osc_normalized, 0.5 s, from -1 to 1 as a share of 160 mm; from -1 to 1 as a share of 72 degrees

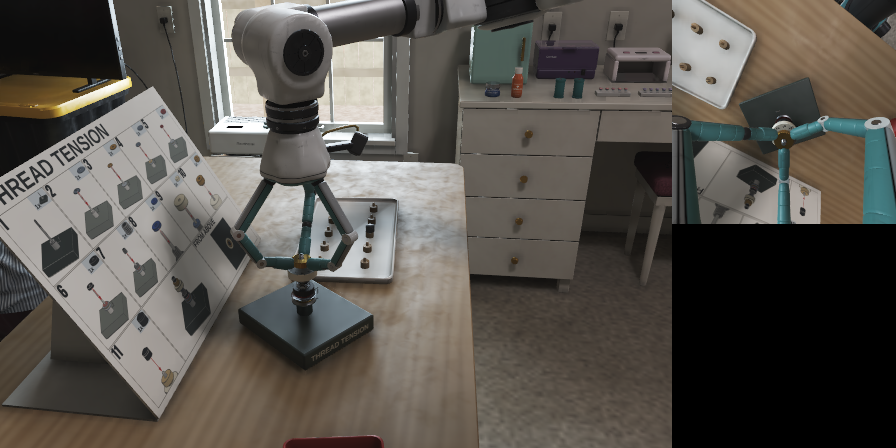R 570 -42 77, 0 0 -100, -19 98 0, 19, tips 0 -16 166, 14 8 166, -14 8 167. Base. Camera 300 582 494, 30 -84 -45, -95 -32 -3

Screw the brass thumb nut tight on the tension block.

[0.000, 0.001, 0.005, 0.002, 0.001, -0.340, 0.95, 0.000, 0.000, 0.000, 0.000, 0.000, 0.000, 0.000, 0.000, 0.000, 0.000, 0.000, 0.000]
